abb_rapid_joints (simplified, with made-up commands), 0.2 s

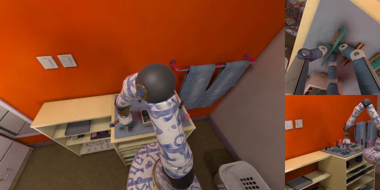R joints -25 22 6 126 -5 32 35, 374 182 876, 0 0 -100, 100 -1 0, 4, tips 0 -12 147, 8 5 148, -7 5 148. Torso joints 527. Base. Camera 19 137 1551, 67 -12 -73, -18 -98 0
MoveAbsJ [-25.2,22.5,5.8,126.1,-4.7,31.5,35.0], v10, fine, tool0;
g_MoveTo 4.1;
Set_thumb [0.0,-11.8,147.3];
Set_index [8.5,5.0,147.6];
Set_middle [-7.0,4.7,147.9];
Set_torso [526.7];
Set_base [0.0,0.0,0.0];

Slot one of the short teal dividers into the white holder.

MoveAbsJ [-24.3,20.5,6.1,125.9,-4.3,33.6,33.7], v60, fine, tool0;
g_MoveTo 0.0;
Set_thumb [0.0,3.2,138.3];
Set_index [-9.4,-5.5,133.5];
Set_middle [11.9,-7.3,132.9];
Set_base [-0.1,-0.1,0.0];
